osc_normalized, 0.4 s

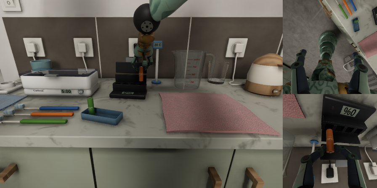R 465 -421 96, 46 -34 -82, 59 81 0, 10, tips 0 -10 96, 0 11 97. L 357 -31 352, 0 0 -100, 0 -100 0, 83, tips 0 50 96, 0 -49 97. Camera 101 -67 196, 67 -65 -35, -70 -72 0

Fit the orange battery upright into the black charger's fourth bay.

[0.001, -0.003, -0.155, 0.000, 0.000, 0.000, 1.00, 0.000, 0.000, 0.000, 0.000, 0.000, 0.000, 0.000, 0.000, 0.000, 0.000, 0.000, 0.000, -1.00, 0.000, 0.000, 0.000, 0.000, 0.000, 0.000]
